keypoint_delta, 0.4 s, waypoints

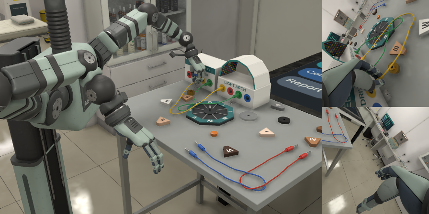R -60 517 742, 0 100 0, 88 0 -48, 81, tips 13 -10 103, 18 89 104, 3 90 105, -11 90 102. L 147 665 1592, -3 99 12, -62 -11 77, 7, tips 14 -28 105, 20 -46 105, 6 -49 106, -8 -36 47. Base. Camera 718, -1 45 89, 100 3 0

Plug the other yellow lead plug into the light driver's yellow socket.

R500500500 L502501502519499508511497518t501474489i497512495m499513493r500500500 B500500500
